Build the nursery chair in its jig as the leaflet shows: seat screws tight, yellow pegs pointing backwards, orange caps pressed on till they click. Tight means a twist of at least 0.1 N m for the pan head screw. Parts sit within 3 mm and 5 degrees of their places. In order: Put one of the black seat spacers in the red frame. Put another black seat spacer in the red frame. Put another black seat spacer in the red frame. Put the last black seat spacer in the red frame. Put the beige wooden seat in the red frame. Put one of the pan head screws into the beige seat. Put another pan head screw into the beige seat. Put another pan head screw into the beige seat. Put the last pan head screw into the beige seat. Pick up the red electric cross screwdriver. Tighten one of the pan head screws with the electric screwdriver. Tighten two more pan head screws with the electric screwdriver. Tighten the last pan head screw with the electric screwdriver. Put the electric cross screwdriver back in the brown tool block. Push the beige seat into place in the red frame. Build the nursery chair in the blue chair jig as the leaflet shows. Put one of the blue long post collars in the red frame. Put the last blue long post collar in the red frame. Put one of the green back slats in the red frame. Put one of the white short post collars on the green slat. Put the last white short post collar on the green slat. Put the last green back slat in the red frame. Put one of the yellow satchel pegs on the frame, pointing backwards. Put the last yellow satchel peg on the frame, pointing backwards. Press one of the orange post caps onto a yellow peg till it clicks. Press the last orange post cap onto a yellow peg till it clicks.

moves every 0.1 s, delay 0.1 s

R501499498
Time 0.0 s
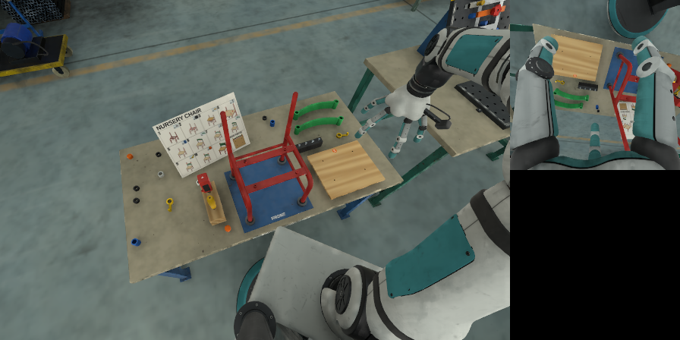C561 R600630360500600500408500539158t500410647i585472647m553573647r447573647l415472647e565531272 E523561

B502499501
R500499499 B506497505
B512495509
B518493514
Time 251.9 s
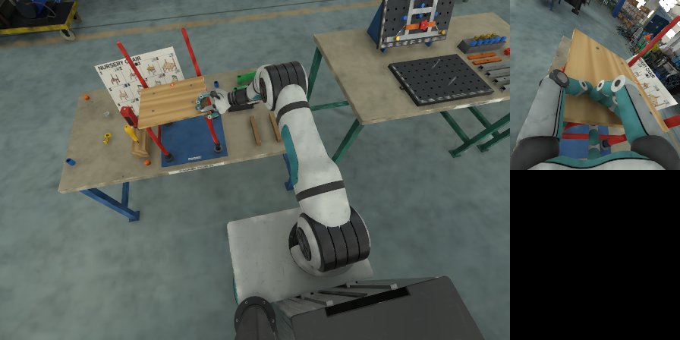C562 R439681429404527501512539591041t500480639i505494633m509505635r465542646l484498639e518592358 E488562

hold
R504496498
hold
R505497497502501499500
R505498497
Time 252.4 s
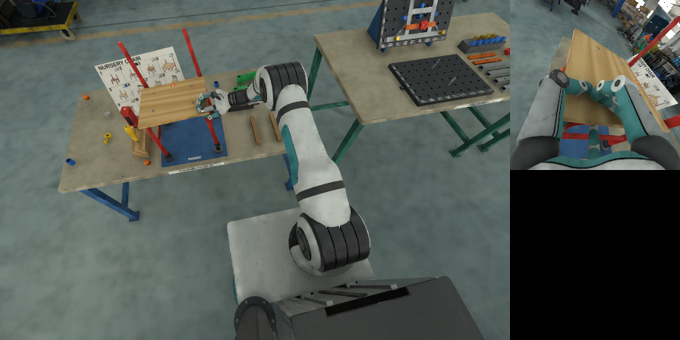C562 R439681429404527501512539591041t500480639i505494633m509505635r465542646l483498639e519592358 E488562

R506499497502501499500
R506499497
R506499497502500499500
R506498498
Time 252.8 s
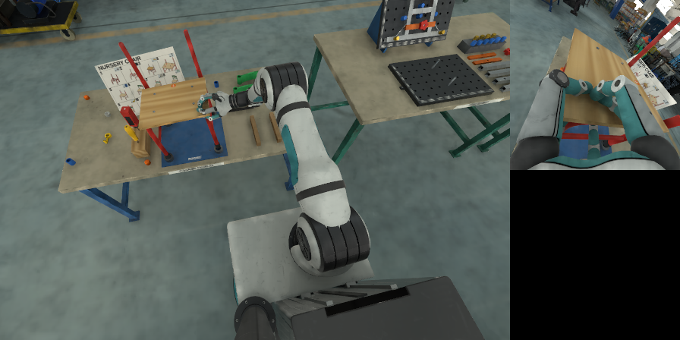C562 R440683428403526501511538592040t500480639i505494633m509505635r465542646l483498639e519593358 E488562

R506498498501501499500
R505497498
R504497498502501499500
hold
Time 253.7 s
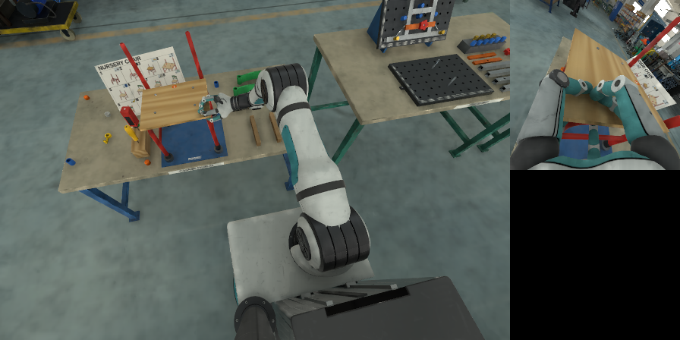C562 R441684427403524501511537592040t500480639i505494633m509505635r466541646l483498639e519594358 E488562

R506500497502501500500
R507500497502501500500
R507501497502501500500
R507501497502501500500
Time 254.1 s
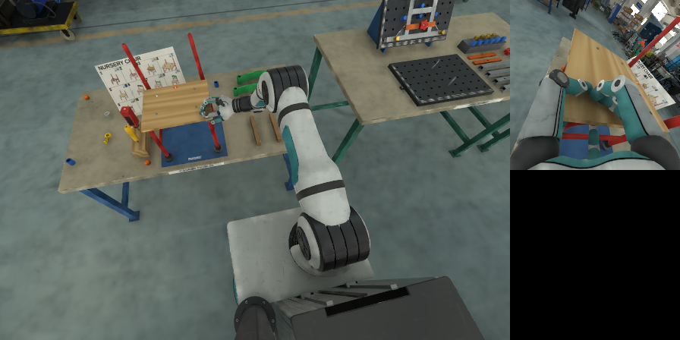C562 R442686426402522502510536593040t500480639i505494633m509505635r466541646l483498639e520595359 E488562

R507501497502501500500
R506501497502501500500
R506501497502501500500
R506501497
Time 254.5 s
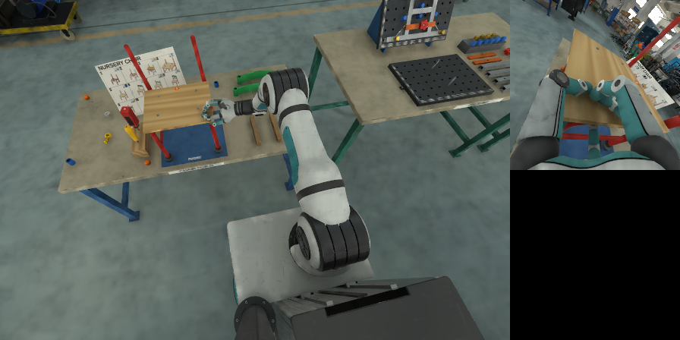C562 R444689425402519502509536593040t500480639i505494633m509505635r466541646l484498639e521597360 E488562

R506501497502501499500
R506500497502501500500
R505500497
R505499498
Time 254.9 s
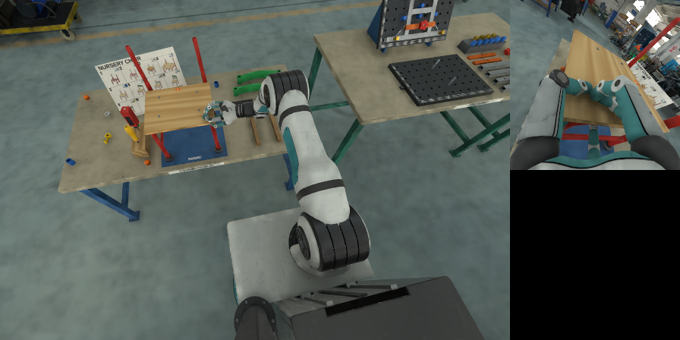C562 R445690424402517502508535593040t500480639i505494633m509505635r466541646l484498639e521599360 E488562

hold
hold
R502496499500500500500
hold
Rr524472488
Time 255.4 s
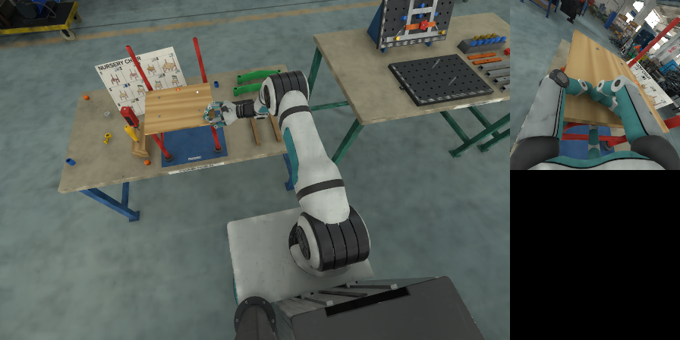C562 R445690424401516502508535593040t500480639i505494633m509505635r467541646l484498639e521600360 E488562

hold
R502496499500500500500
hold
hold
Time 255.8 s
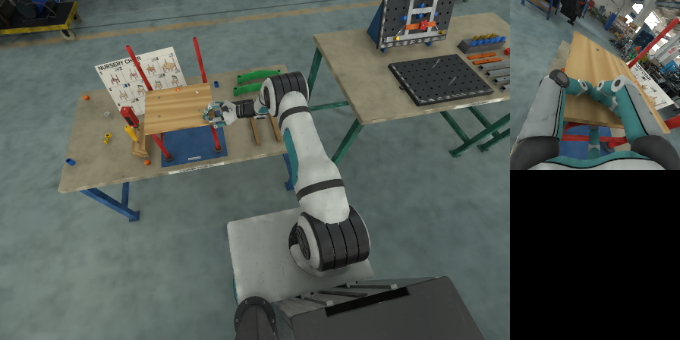C562 R445690424401515501507536593039t500480639i505494633m509505635r468541646l484498639e521601360 E488562

hold
Ri500503500m495498497
R501498499t500501499i505501503m498502500r520476491l509499495
Rt500486505i522496510m509517508r512488497l490494504
Rt500470507i538490513m521534511r502501500l470487508
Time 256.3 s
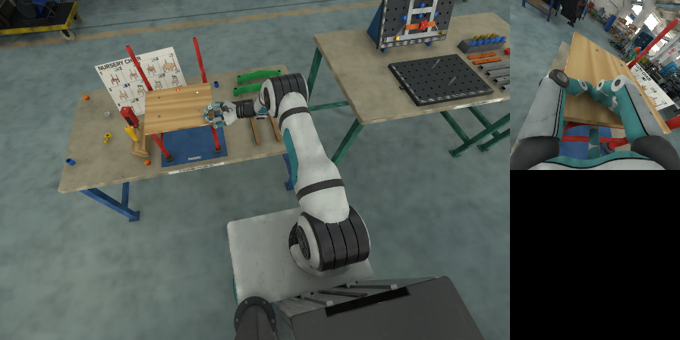C562 R444691425401515501506536593039t500480639i506493634m510505636r469540646l484497639e521602361 E488562

Rt500470507i542489511m520532510r499505501l464486508
R502498497t500476503i531492505m517530505r498506501
Rt500489501m508515501r500504501
Rt500495500r501502500
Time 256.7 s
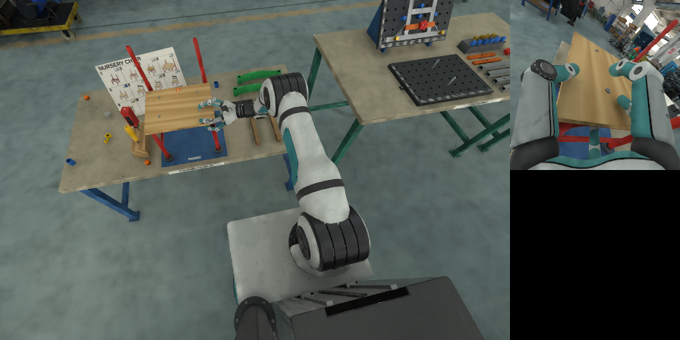C562 R444690425401515501507535593092t500447647i549483647m531541647r466545647l450484647e521601361 E488562

Rt500499500i502500500m500501500r502501500l499500500
Rt500497500i503499500m501502500r500503500l497499500
Rt500494500i506498500m503505500r497504500l494498500
Rt500491500i509497500m506508500r494506500l491497500
Rt500489500i511497500m507509500r493507500l489496500
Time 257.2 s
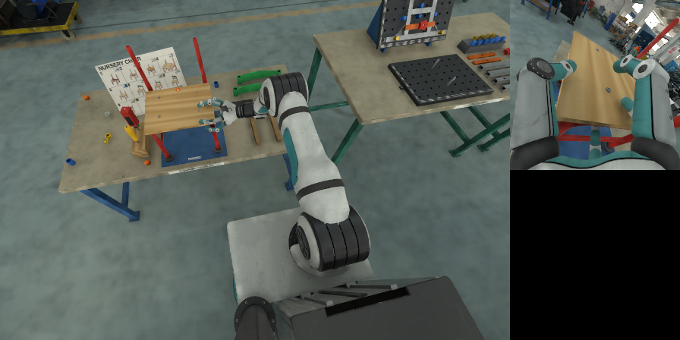C562 R444690425401516502507535593100t500442647i554482647m534546647r466548647l446482647e521601361 E488562

Rt500489500i511497500m507510500r493509500l489496500
Rt500489499i511497499m507509499r493509499l488496499
Rt500490499i510497499m506509499r494508499l490497499
Rt500493500
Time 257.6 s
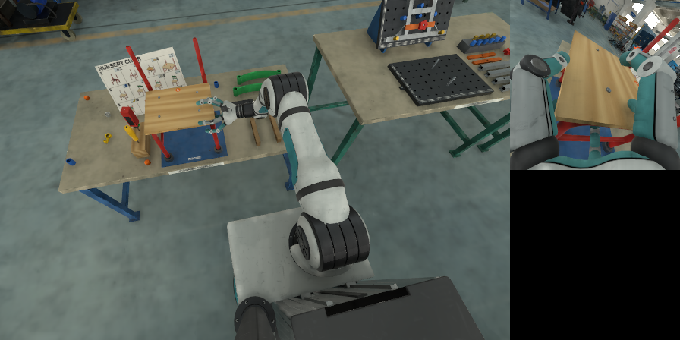C562 R444690425401516502507535593127t500429647i567478647m542557647r458557647l433478647e521601361 E488562

Rm502503500r498503500
hold
hold
hold
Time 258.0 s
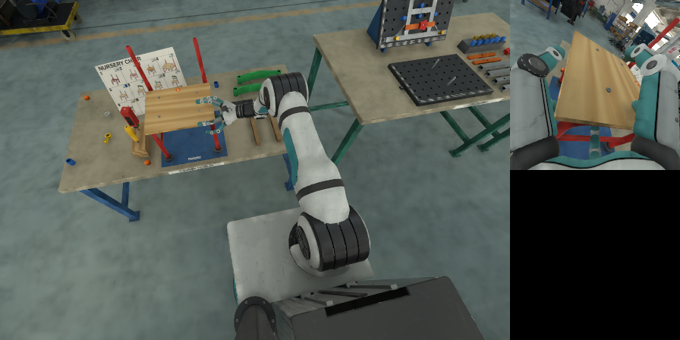C562 R444690425401516502507535593140t500422647i574476646m546563646r454563647l426476646e521601361 E488562

R508498499501501498500
R518499498502502497500
R529498498502501498500
R538497498t500501500
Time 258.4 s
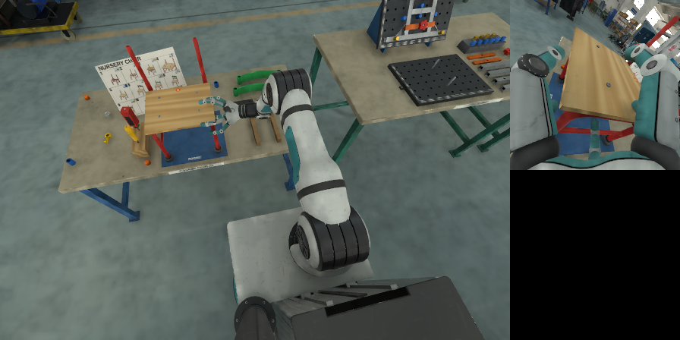C562 R449691425402519504510533594140t500422647i574476646m546563647r454563647l426476646e523598361 E488562

R537496498
R529495497501499500500t500501500i499500500l501500500
R519488492505496498500t500501500m500499500
R514478485509493497500t500505500i492502501m496494501r504495501l507502501
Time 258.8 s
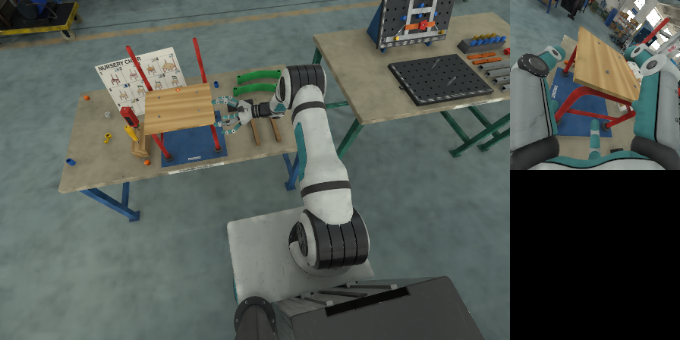C562 R463689424402519503509532594140t500423647i573476646m546563647r454563647l427476646e530595361 E488562

R511470478512491496500t500501500i498501500m499498500r501499500l502501500
R509468474513489496500t500504500i497501500m497497500r502497500l503501500
R507469472514488496500i498501500m498497500r502498500l503501500
R506472472514487496500t500503500i497501500r502497500
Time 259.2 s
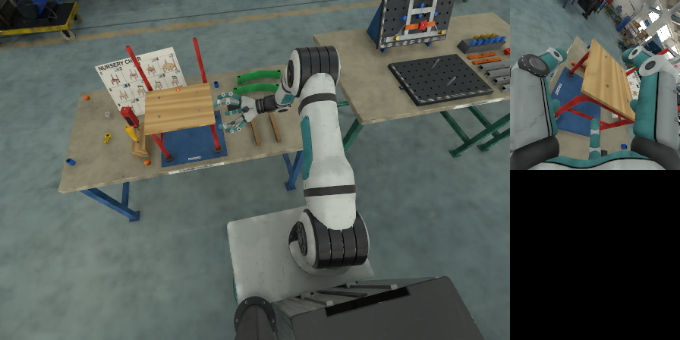C562 R467677414404526494497514599132t500426647i569478647m543559647r456560647l430477647e533582357 E488562

R506474473514487496500t500503500i496501500m498497500r502497500l504501500
R506476474514487496500t500503500m498497500r502497500l503501500
R505478474513486497500t500503500i497501500m498497500r502497500l503501500
R505479475513486497500t500503500i497501500r502497500l503501500
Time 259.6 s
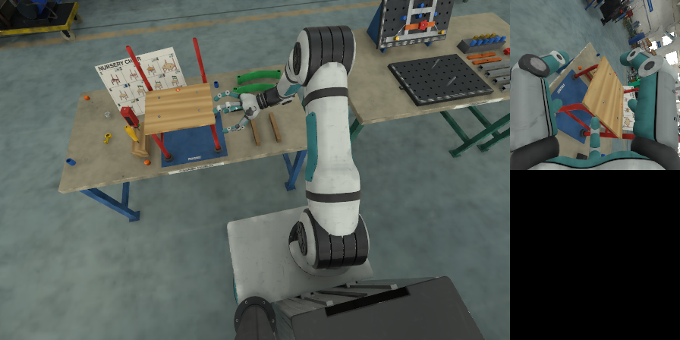C562 R470667402408534483479493598124t500430647i566479646m541556647r459557647l434479647e534568350 E488562

R506481477514487497500t500503500i497501500m498497500r502497500l503501500
R506482477514487497500t500503500i497501500r502497500l503501500
R506484477513486497500t500503500i497501500m498497500r502497500l503501500
R506485477513486497500t500503500m498498500r502497500l503501500
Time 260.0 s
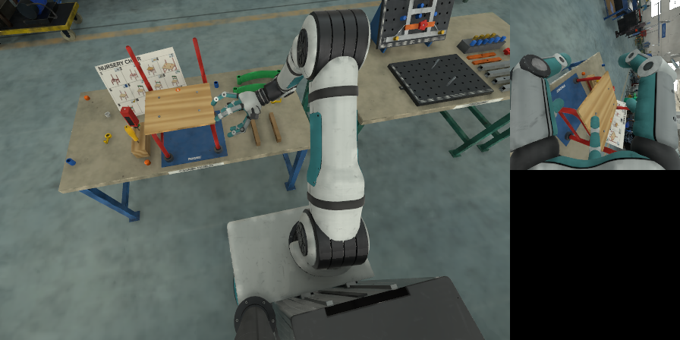C562 R472660392414543473460475588117t500433647i562480646m539553647r461554647l438480647e533557343 E488562

R506486478514486497500t500503500i497501500m498498500r502497500l503501500
R506487479514486497500t500501500i498501500m499499500r500499500l501500500
R505488480513487497500t500507500i487504500m493490500r507490500l512504500
R505488482513487497500t500499500i498501500m499499500r501499500l501501500
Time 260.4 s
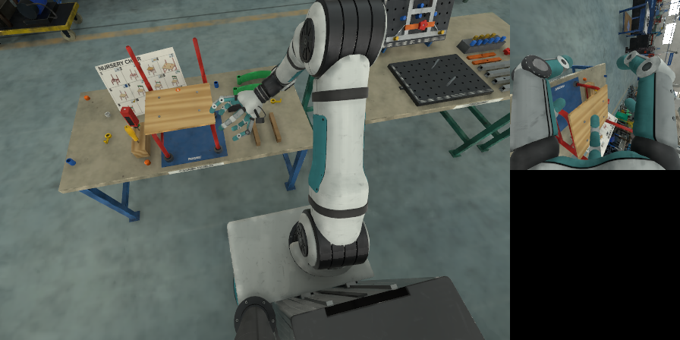C562 R474654383422553466442461571111t500436647i560481646m537551647r463551647l440480647e533549335 E488562

R505489483513486498500t500502500i499500500m499498500r502498500l502501500
R504490483513486498500i499500500m499498500r502498500l502501500
R504491484513486497500t500506500i492503499m494492499r506492499l509503499
R504492486513486497500t500502500i499500500m499499500r500499500l501500500
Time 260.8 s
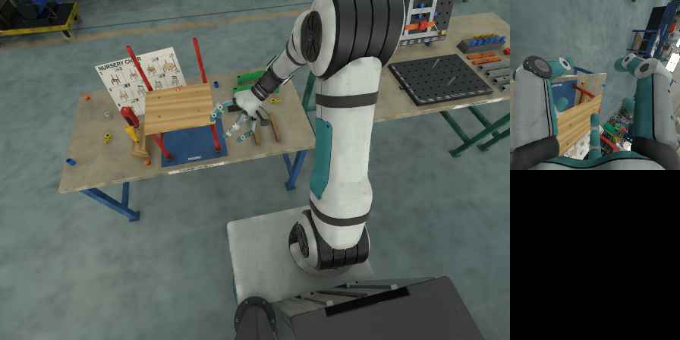C562 R476651376431563463428451549102t500439647i555482647m534547647r466546647l445482647e532542326 E488562

R503493487513486497500i500500501m500501500r500501500l499500500
R503493488512486497500t500502500i502499500m502502500l497499500
R503493491511487498500t500503500i501500500
R502494493510489499500
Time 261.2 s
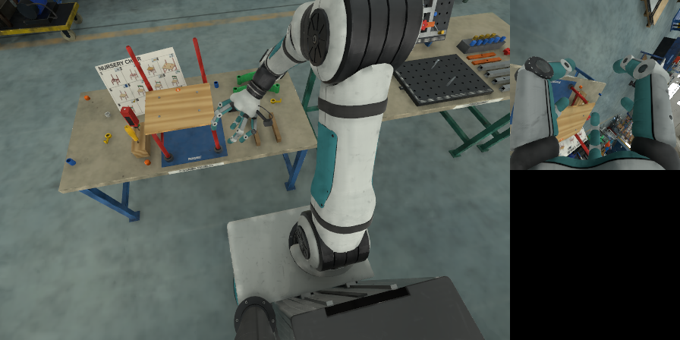C562 R478648371442573463418447523098t500442647i553483647m533545647r467545647l447483647e531538318 E488562

R502496495507493499500
R502498497503497499500
R501499499
hold
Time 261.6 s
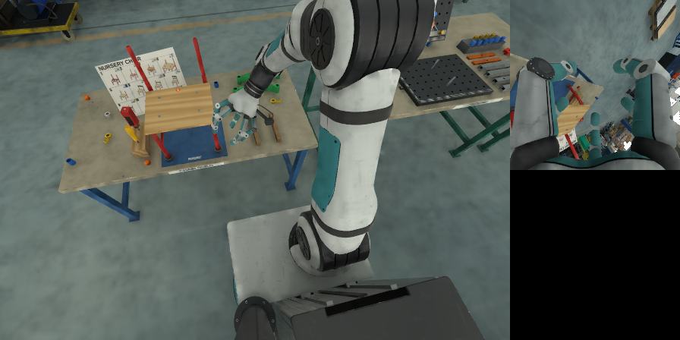C562 R478647369446576464416447511096t500444647i553483647m533545646r467546647l446483646e531536315 E488562

hold
B501502500
B504506500
B508512500
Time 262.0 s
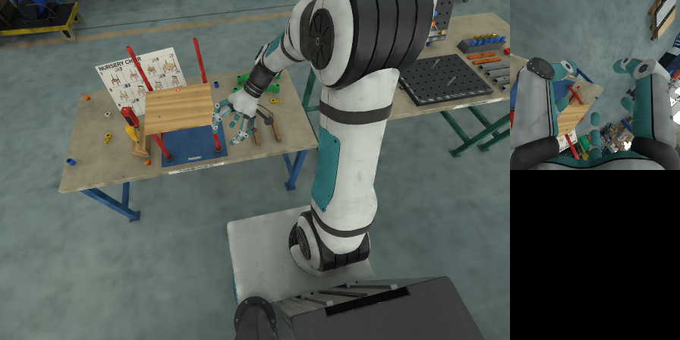C562 R478647370446576464416447512096t500444647i553483647m533545646r467546647l446483646e530536315 E488562

B512519500
B517525500
B521531500
B524536500
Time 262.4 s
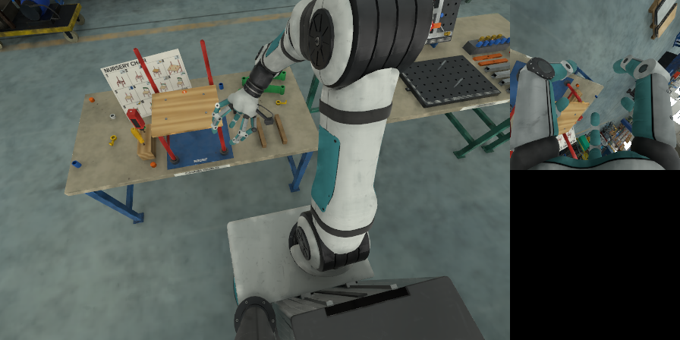C562 R478647370446576464416447512096t500444647i553483647m533545646r467546647l446483646e532536314 E488562

B526541500
B529546500
B532550500
B535553500
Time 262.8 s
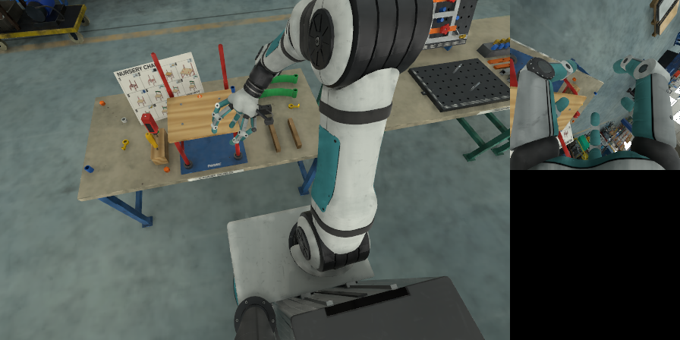C562 R478647370446576464416447512096t500444647i553483647m533545646r467546647l446483646e533536314 E488562

B536556500
B537558500
B539559501
B540560501
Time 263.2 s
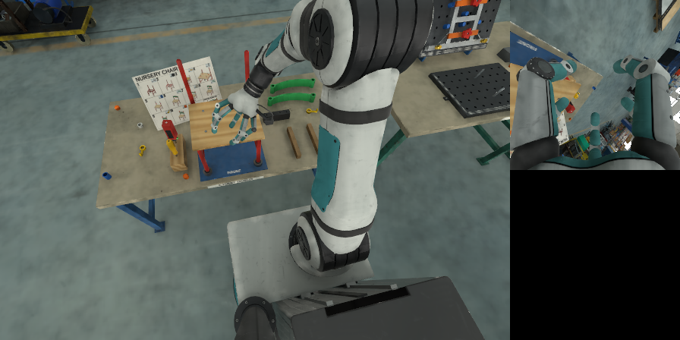C562 R478647370446576464416447512096t500444647i553483647m533545646r467546647l446483646e534536313 E488562

B539560500
B539560500
B538559500
B537557500
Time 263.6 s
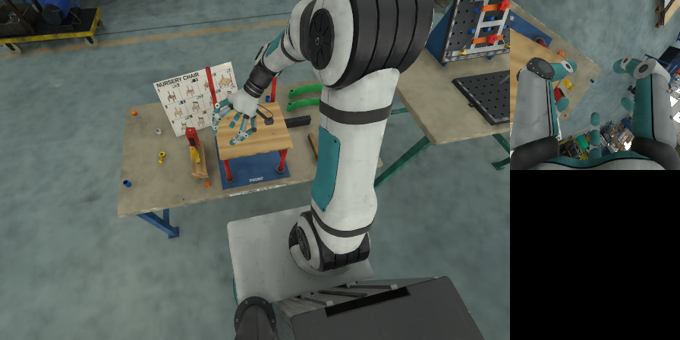C562 R478647369446576464416447512096t500444647i553483647m533545646r467546647l446483646e534536313 E488562

B535554500
B534551500
B531548500
B528544500
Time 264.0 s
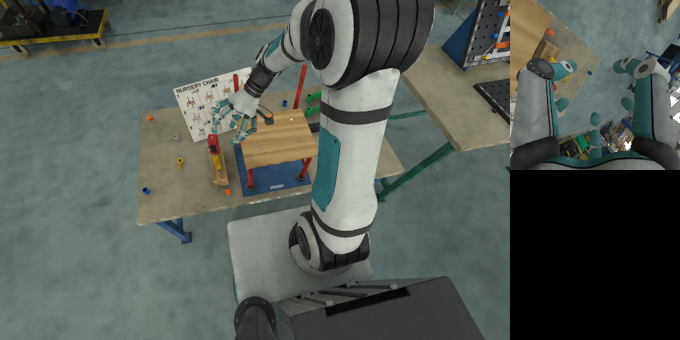C562 R478647369446576464416447512096t500444647i553483647m533545646r467546647l446483646e534536313 E488562

B525539500
B522533500
B518528500
B514522500
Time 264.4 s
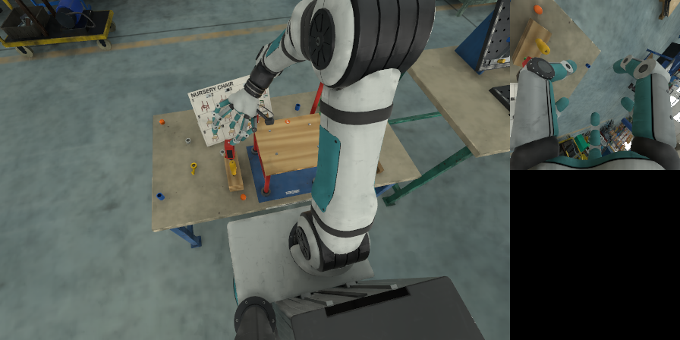C562 R479647369447576464416447512096t500444647i553483647m533545646r467546647l446483646e533535314 E488562

B510516500
B506509500
hold
hold
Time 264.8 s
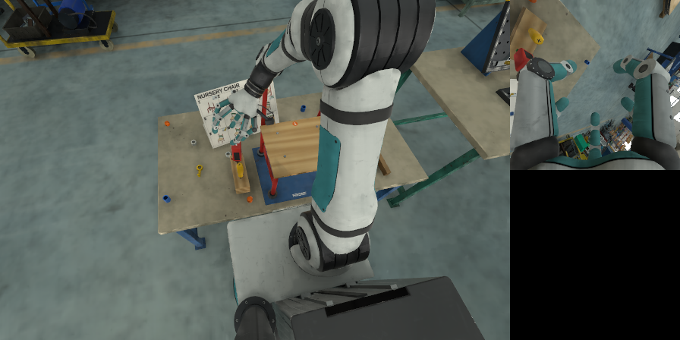C562 R479647369447576464416447512096t500444647i553483647m533545646r467546647l446483646e532535314 E488562

hold
hold
R500501500501499500500r500499500
R502506501503495499500t500502500i497501500m498498500r501497500l503501500
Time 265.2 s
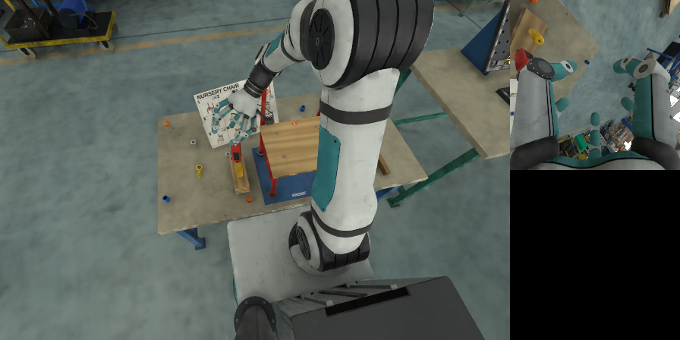C562 R478647370446576464416447512096t500444647i553483647m533545646r467546647l446483646e531536315 E488562

R504512502506491498500t500506499i492503499m495493499r505493499l508503499
R505518504508487497500t500502500i498501500m499499500r501498500l502501500
R506520506509485496500t500505499i494502499m496495499r504495499l506502499
R506521505510484496500t500500501i501499500m500501500r499501500l499499500
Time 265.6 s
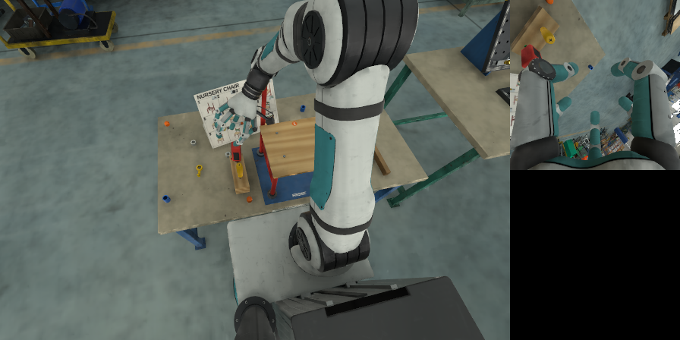C562 R479654371455581464414449493088t500447646i549484646m530541646r470541647l451484646e529537317 E488562

R505521504510484496500t500501500i499500500m499500500r500499500l501500500
R505520504510484497500t500500501r499501501
R505519505510483497500t500502500i499500501m499499501r501499500l501500501
R505518504509483497500i497501500m498497500r502497499l503501500
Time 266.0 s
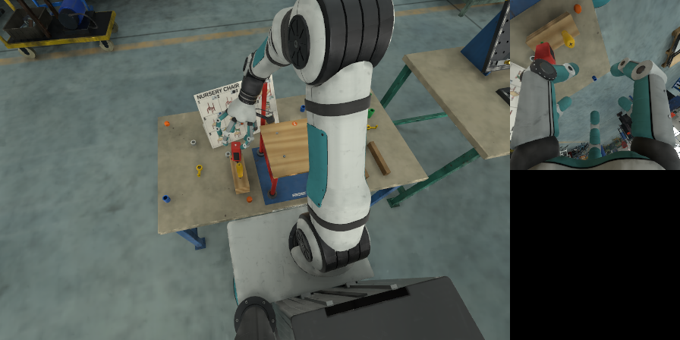C562 R482663374468589466417457466086t500449647i548484646m529541646r470541647l452484646e526540321 E488562

R505518504509483497500t500507499i491503499m495492499r506492498l509503499
R504517504509483497500t500503500i498501500m499498500r501499500l502501500
R503517504509483497500t500505499i495502499m497496499r503496499l505502499
R503516505509483498500t500500501i501500501m501501501r499501501l499500501
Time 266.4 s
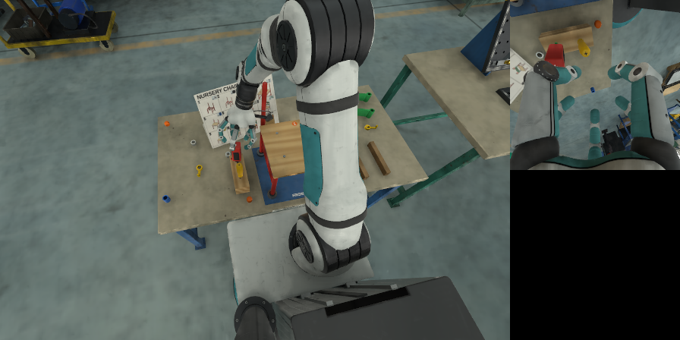C562 R483671376480594471427466440075t500453646i543486646m526537646r473537646l457486646e523542324 E488562

R503516506508483498500t500501501i500500501m500500501r500500501l501500501
R502516508508483498500t500502500i497501500m498498500r501498500l502501500
R500516510508483498500t500507498i491503498m494492498r505493498l509503498
R499516510508483498500t500502500i498500500m499498500r501499500l502500500
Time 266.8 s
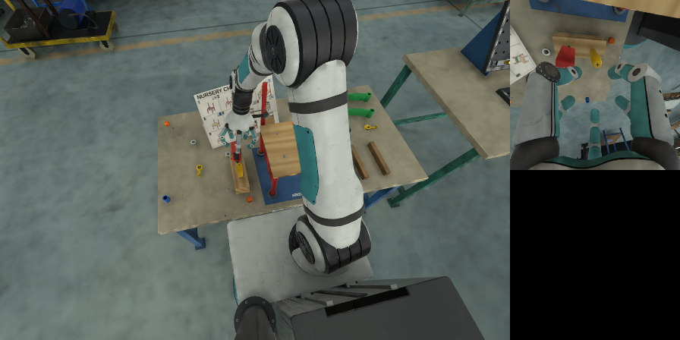C562 R484679380490597479445477420072t500455647i541487646m526536646r474536646l458487646e519545326 E488562

R498516511509483498500t500504500i496501500m498497500r502497500l504501500
R498516511508483498500t500498501i504499501m502503501r499502501l497499501
R496515512508483499500
R494516513508482499500
